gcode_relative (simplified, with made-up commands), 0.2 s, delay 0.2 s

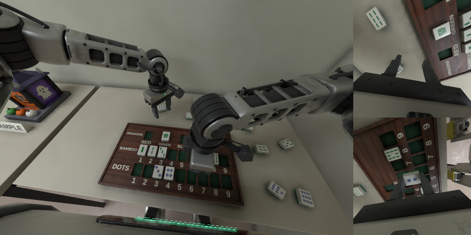R 250 -44 82, 0 -1 -100, -100 9 0, 39. L 456 96 70, -1 0 -100, -76 65 0, 56. Base. Head 5 50. Camera 117 6 441, 64 6 -77, 9 -100 0

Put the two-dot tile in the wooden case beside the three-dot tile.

T1 G91 G1 X-7.2 Y44.7 Z-1.1 A-0.4 B0.1 C0.7 S29.8
T2 G91 G1 X21.3 Y5.6 Z-1.3 A0.0 B0.1 C-6.4 S55.8
